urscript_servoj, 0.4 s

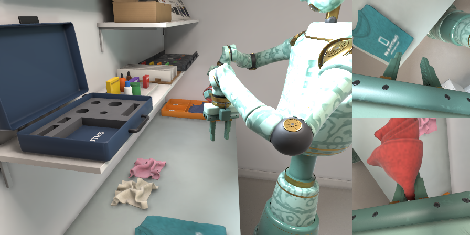R joints 57 45 -59 122 95 -124 21, 436 -199 1249, 37 -3 -93, 93 -8 37, 13. L joints 45 48 -46 120 123 -141 46, 368 246 1215, -1 0 -100, -91 -41 1, 41. Torso joints 605. Base. Camera 350 1036 1606, 20 -90 -38, -98 -21 0
servoj([0.9880, 0.7780, -1.0225, 2.1312, 1.6571, -2.1608, 0.3729]) # right
rq_move(226) # right
servoj([0.7838, 0.8376, -0.8052, 2.0863, 2.1430, -2.4611, 0.7961]) # left
rq_move(161) # left
set_torso([0.605])
set_base([0.000, 0.000, 0.0000])

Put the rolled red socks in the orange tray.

servoj([0.9837, 0.7836, -1.0175, 2.1323, 1.6544, -2.1545, 0.3672]) # right
rq_move(235) # right
servoj([0.7899, 0.8343, -0.8122, 2.0867, 2.1451, -2.4634, 0.8039]) # left
set_base([0.000, -0.044, 0.0064])
